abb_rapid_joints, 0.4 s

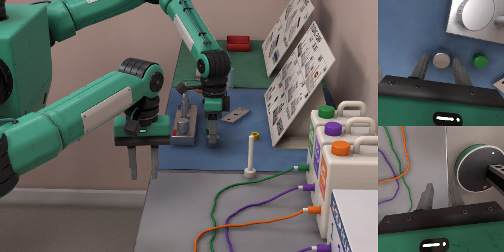R joints 98 69 -88 126 -82 95 -38, 449 -318 156, 0 1 -100, -100 -9 0, 31. L joints 109 29 -124 99 104 -64 61, 591 142 36, -1 0 -100, 1 100 0, 48. Torso joints 644. Base. Camera 589 -1461 760, -4 92 -40, 100 4 0
T_ROB_R: MoveAbsJ [97.8,69.4,-87.8,126.1,-82.0,95.4,-37.9], vmax, fine, tool0;
T_ROB_R: g_MoveTo 30.7;
T_ROB_L: MoveAbsJ [108.8,28.7,-124.4,98.7,104.4,-63.6,60.7], vmax, fine, tool0;
T_ROB_L: g_MoveTo 47.7;
Set_torso [644.0];
Set_base [0.0,0.0,0.0];

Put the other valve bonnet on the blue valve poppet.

T_ROB_L: MoveAbsJ [107.8,28.5,-124.4,98.7,102.9,-63.3,61.6], vmax, fine, tool0;
